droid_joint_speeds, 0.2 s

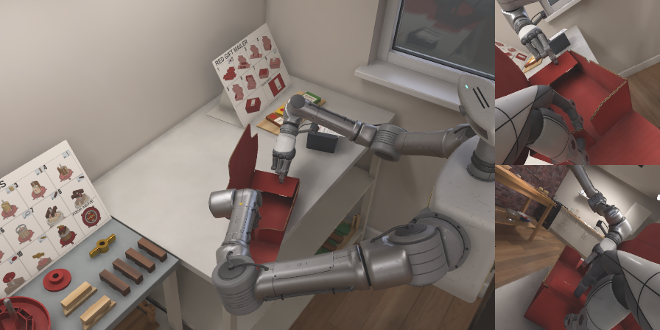R joints 46 28 -17 66 96 -99 -77, 655 -162 74, -12 32 -94, -26 90 35, 16, tips 15 29 134, 16 74 136, 7 47 78, -11 43 69. L joints 58 45 -69 97 88 -49 -22, 620 85 38, -8 -1 -100, -21 98 1, 0, tips 18 -40 123, 25 -55 123, 7 -49 66, -11 -47 60. Torso joints 763. Base. Camera -30 1006 1257, 45 -62 -64, -81 -59 1

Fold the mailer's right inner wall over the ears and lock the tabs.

[0.00, 0.00, 0.00, 0.00, 0.00, 0.00, 0.00, 0.77, 0.000, 0.000, 0.000, -0.003, 0.020, -0.002, 0.000, 0.000, 0.000, 0.000, 0.001, 0.005, 0.00, 0.00, 0.00, 0.00, 0.00, 0.00, 0.00, 1.00, 0.000, 0.000, 0.000, -0.002, 0.009, -0.003, 0.000, 0.000, 0.000, 0.000, 0.000, 0.000, 0.000, 0.000, 0.000, 0.00]
